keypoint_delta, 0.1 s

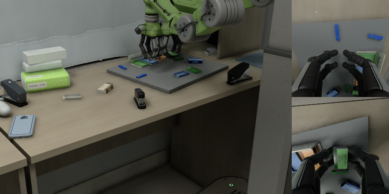R 121 591 1935, 4 100 -6, 81 0 58, 32, tips 18 -23 146, 18 25 146, -18 24 146, -18 -23 146. L 27 534 1699, 0 100 0, -68 0 74, 12, tips 18 14 147, 18 -14 147, -18 -14 147, -18 14 146. Base. Camera 625, 0 39 92, 100 -1 0

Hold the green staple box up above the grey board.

R500498500513501508488501491t500508498i500488497m500487496r500513496 L500500500496500503503500497t500500500i500500500m500500501r500500501 B500500500
